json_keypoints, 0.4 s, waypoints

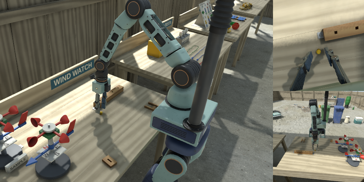R 481 8 46, 1 0 -100, 5 -100 0, 47. Base. Camera -249 1006 919, 39 -76 -52, -86 -50 9
{"arm": {"points": [480.4, 7.9, 166.1, 479.8, 41.5, 46.2, 482.9, -25.4, 46.1]}, "base": [0.0, 0.0, 0.000]}

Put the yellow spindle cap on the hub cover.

{"arm": {"points": [478.6, 6.9, 146.1, 478.4, 34.0, 26.1, 480.8, -19.8, 26.1]}, "base": [-0.5, 0.4, -0.001]}
